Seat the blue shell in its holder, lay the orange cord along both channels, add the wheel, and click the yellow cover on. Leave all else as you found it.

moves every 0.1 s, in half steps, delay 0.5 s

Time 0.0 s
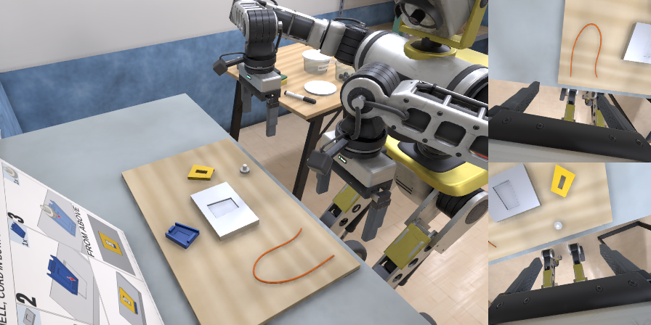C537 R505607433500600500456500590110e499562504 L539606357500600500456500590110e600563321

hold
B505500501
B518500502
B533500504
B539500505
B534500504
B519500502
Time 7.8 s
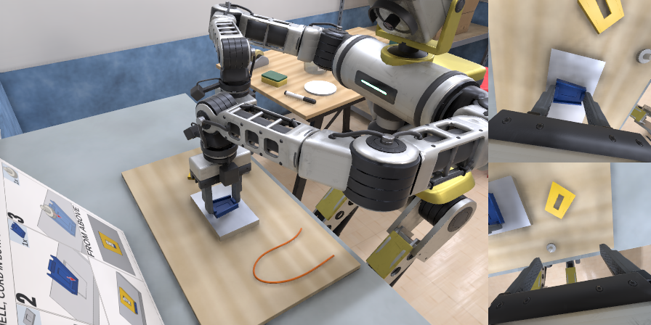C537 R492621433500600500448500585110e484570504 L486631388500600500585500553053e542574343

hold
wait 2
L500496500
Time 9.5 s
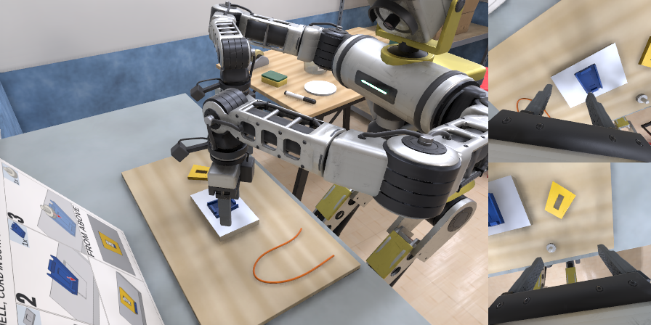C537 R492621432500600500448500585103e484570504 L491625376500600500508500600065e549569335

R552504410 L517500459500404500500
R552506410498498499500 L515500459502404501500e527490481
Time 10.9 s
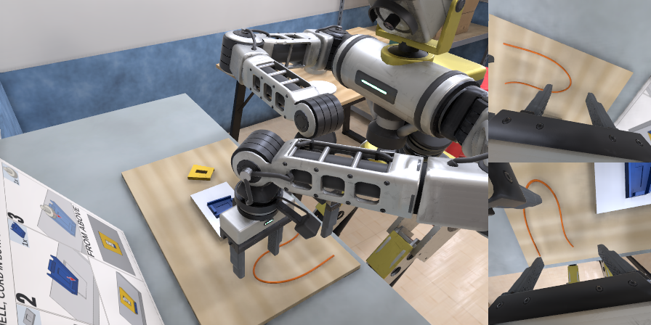C537 R528624371500600501443500582103e496568438 L503626347500600500423500436065e570564320

hold
hold
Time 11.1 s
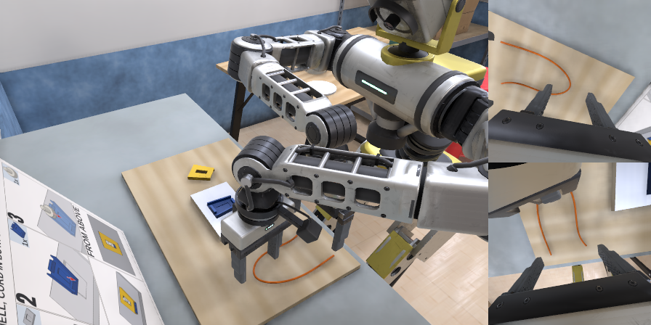C537 R531626367501600501443500582103e500569432 L503628347500600501425500434065e570565319

hold
hold
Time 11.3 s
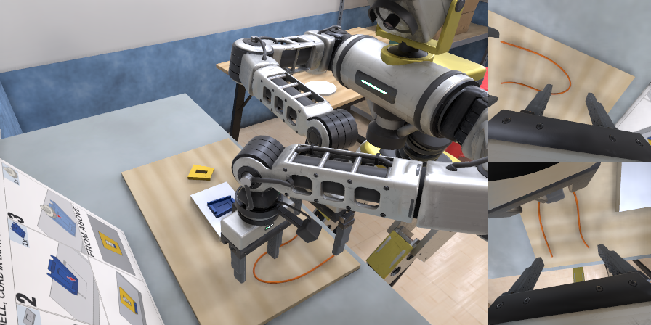C537 R531628366500600500442500582103e501570432 L503628347500600500425500434065e570565319

R500516500 L501518498498498499460
R500532500 L501534498498498499460
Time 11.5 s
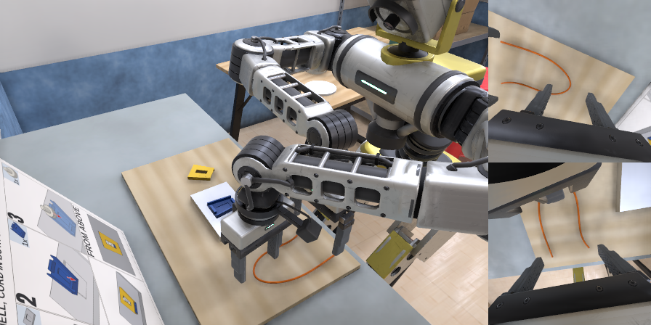C537 R531628366500600500442500582103e501570432 L503628347500600500425500434065e570565319

R501538498 L501538498500498500469
R500532500 L500530500
R500518500 L502520501
R498506499
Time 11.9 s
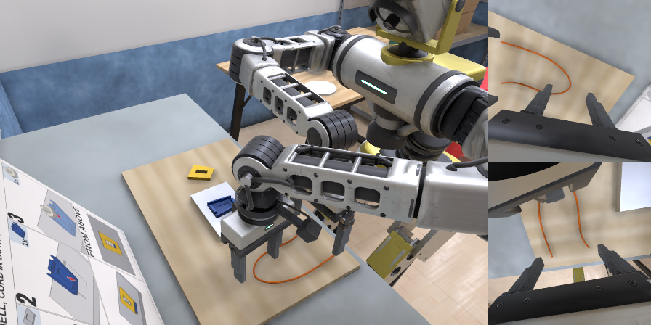C537 R531628366500600500442500582103e501570432 L503628347500600500424500434065e570565319

hold
R500500500
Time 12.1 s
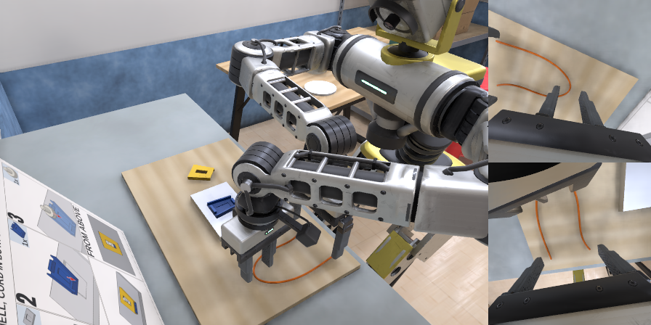C537 R531631366500600500442500582103e501572431 L503631347500600500425500434025e569567319

R500500500500500500460 L500500500500500500478
R500500500500500500460
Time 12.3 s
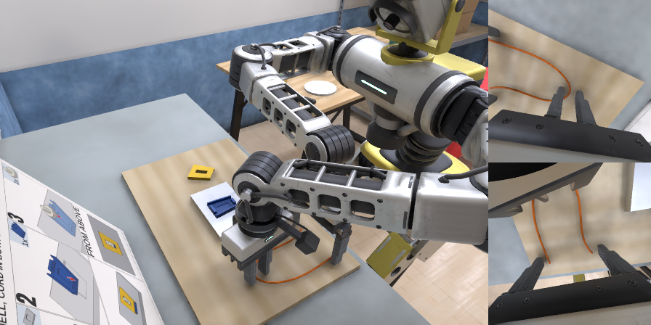C537 R531635366500600500442500582103e501574431 L503635346500600500425500433022e569568319

R500500500500500500460
R500502500500500500460
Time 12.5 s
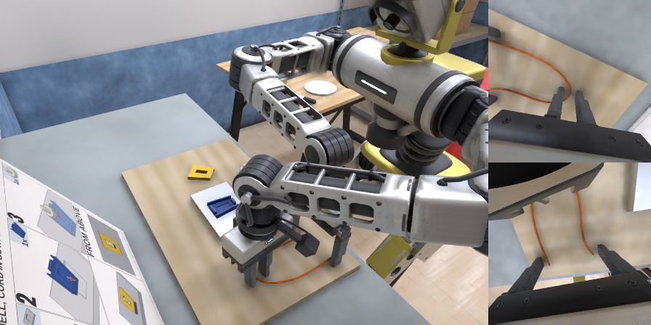C537 R531636366500600500442500582103e501574431 L503636347500600500425500433022e569569319

R500500500500500500460
R500500500500500500490
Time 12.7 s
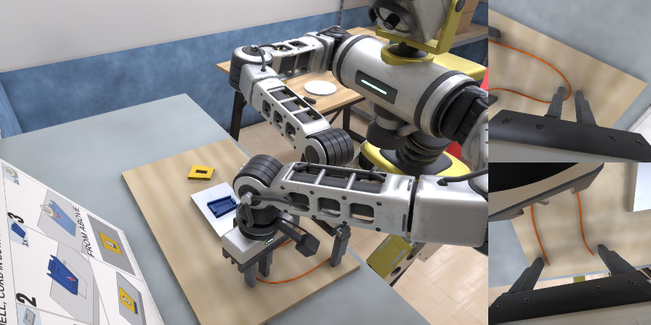C537 R531636366500600500442500582098e501574431 L503636347500600500425500433022e569569319

R500500500500500500493
R500500500500500500493
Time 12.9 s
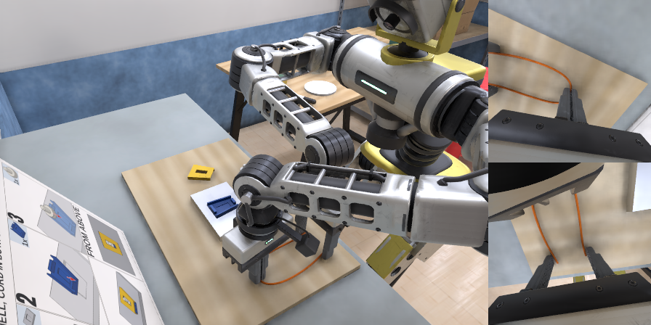C537 R531636366500600500442500582063e501574431 L504636347500600500425500433002e569569319

hold
hold
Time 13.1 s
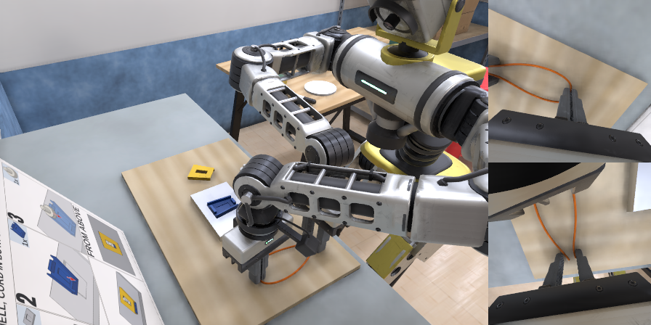C537 R531636366500600500442500582014e501574431 L504636347500600500425500433002e569569319

hold
hold
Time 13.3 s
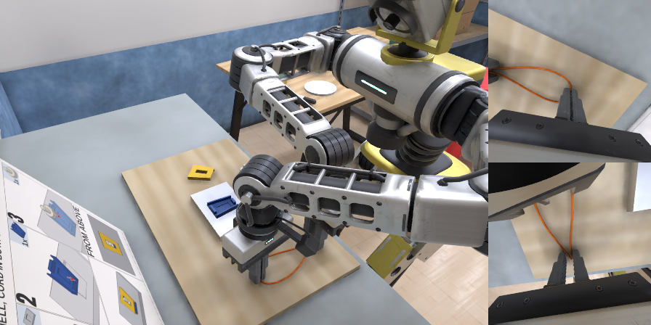C537 R531636366500600500442500582014e501574431 L504636347500600500425500433002e569569319

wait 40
R500472500 L498472499
R496448505 L495444503
R484446524 L481444525500502500500
R468462548500502500500 L462464553501506498500e455476534
R451480568501504498500 L447482573501506498500
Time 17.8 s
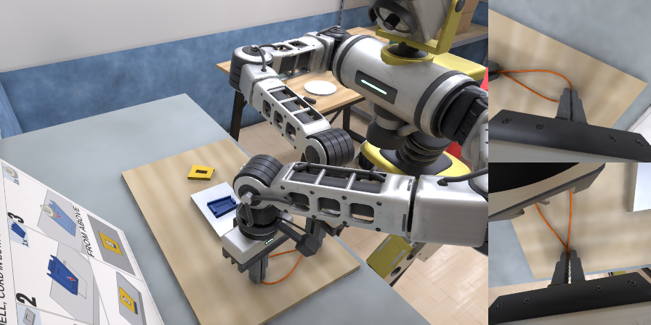C537 R531636366500600500442500582006e501574431 L503636347500600500425500433002e569569319

R443492580501504498500 L440494582500506500500
R441500584500504500500e453490588 L436500587499508502500
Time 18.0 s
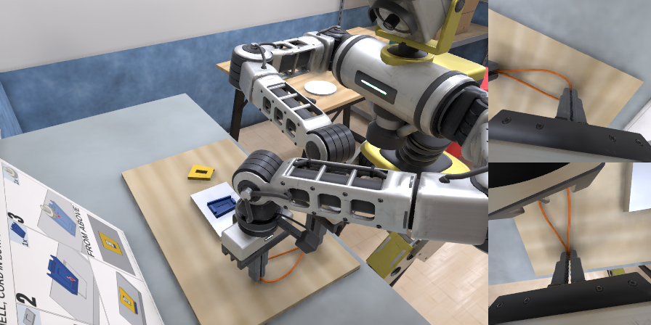C537 R531634366500600500442500582006e501573431 L503634346500600500425500433002e569568319

R441500584500506500500 L436500587499508502500
R442500582 L440500583499506502500
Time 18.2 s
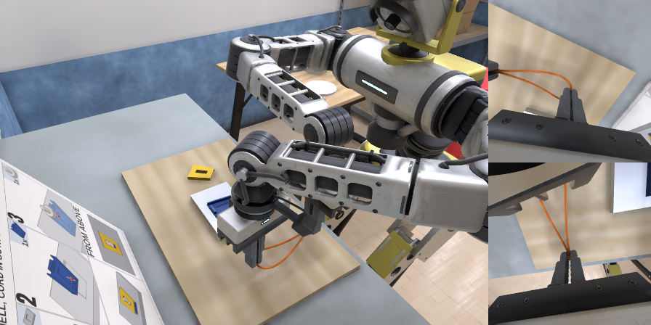C537 R529626369500600500442500582006e499570433 L501626350500600500425500434002e568565320

R447502573502504501500 L444502576500506500500e444506576
R465512550502504501500 L461512550e466506554
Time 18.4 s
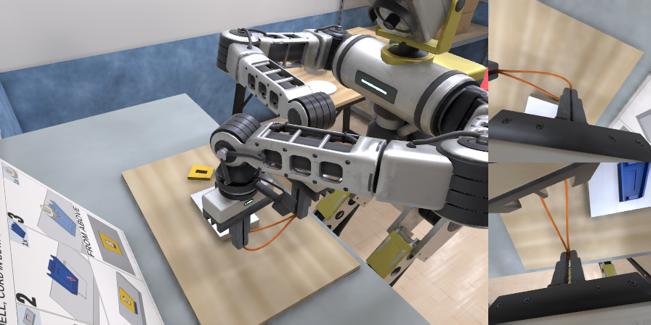C537 R523625378500600500444500583006e494569441 L494625359501600500423501436002e561563326

R484520524 L482520524501502503500
R496516505 L494516506
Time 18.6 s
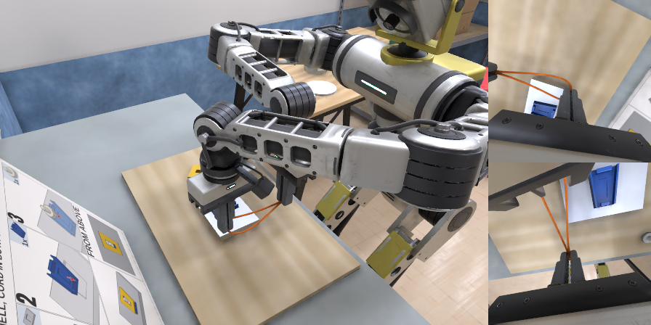C537 R516625387500600499445500584006e488568451 L487625368500600500421500439002e553564333

R500506500 L499506502
hold
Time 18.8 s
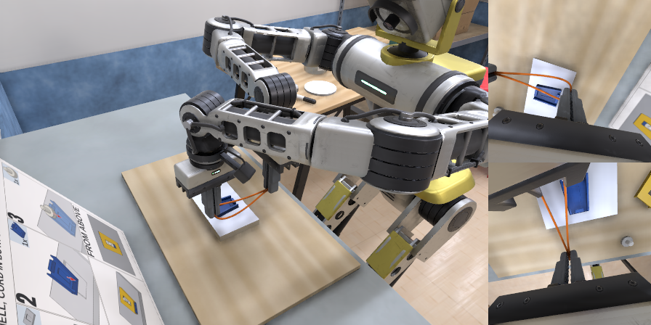C537 R510625396500600499447501585006e484568461 L481625377500600500420500440002e546565341

hold
hold
